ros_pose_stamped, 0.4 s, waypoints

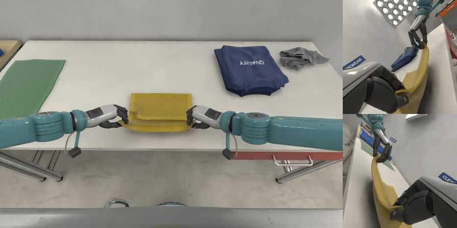R 416 -72 924, 25 31 -92, 57 72 40, 0, tips 15 37 126, 20 52 126, 4 53 126. L 419 176 924, 24 -32 -92, -56 73 -40, 0, tips 16 -40 123, 21 -55 125, 4 -55 124. Base. Head 0 56. Camera 114 0 1432, 56 0 -83, 0 -100 0
right_pose: {position: {x: 0.4165, y: -0.0718, z: 0.9238}, orientation: {x: 0.323, y: 0.925, z: 0.190, w: 0.067}}
right_gripper: {position: 0.0004}
right_thumb: {thumb_x: 0.0151, thumb_y: 0.0368, thumb_z: 0.1257}
right_index: {index_x: 0.0203, index_y: 0.0516, index_z: 0.1259}
right_middle: {middle_x: 0.0043, middle_y: 0.0529, middle_z: 0.1256}
left_pose: {position: {x: 0.4194, y: 0.1763, z: 0.9238}, orientation: {x: -0.315, y: 0.927, z: -0.195, w: 0.063}}
left_gripper: {position: 0.0000}
left_thumb: {thumb_x: 0.0159, thumb_y: -0.0403, thumb_z: 0.1230}
left_index: {index_x: 0.0210, index_y: -0.0551, index_z: 0.1247}
left_middle: {middle_x: 0.0040, middle_y: -0.0546, middle_z: 0.1237}
base: {forward: 0.0000, left: 0.0000, turn_left: 0.000}
head: {pan: 0.001, tilt: 0.978}

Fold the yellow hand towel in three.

right_pose: {position: {x: 0.4322, y: -0.0721, z: 0.9316}, orientation: {x: 0.326, y: 0.932, z: 0.152, w: 0.054}}
right_gripper: {position: 0.0000}
right_thumb: {thumb_x: 0.0164, thumb_y: 0.0582, thumb_z: 0.1179}
right_index: {index_x: 0.0197, index_y: 0.0383, index_z: 0.1203}
right_middle: {middle_x: 0.0047, middle_y: 0.0460, middle_z: 0.1225}
left_pose: {position: {x: 0.4353, y: 0.1771, z: 0.9313}, orientation: {x: -0.316, y: 0.935, z: -0.153, w: 0.051}}
left_thumb: {thumb_x: 0.0167, thumb_y: -0.0517, thumb_z: 0.1187}
left_index: {index_x: 0.0201, index_y: -0.0474, index_z: 0.1216}
left_middle: {middle_x: 0.0041, middle_y: -0.0534, middle_z: 0.1233}
